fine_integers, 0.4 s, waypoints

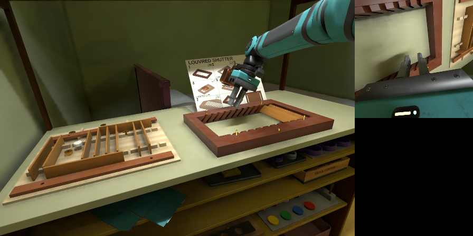R 673 77 107, -12 44 -89, -23 86 46, 20. Base. Camera -43 322 346, 93 -2 -37, -4 -100 -7
67260,7665,10678,3976,-29679,-7149,1983,0,0,0

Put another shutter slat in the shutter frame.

64046,23854,10857,4174,-30516,-4018,1982,1,0,3
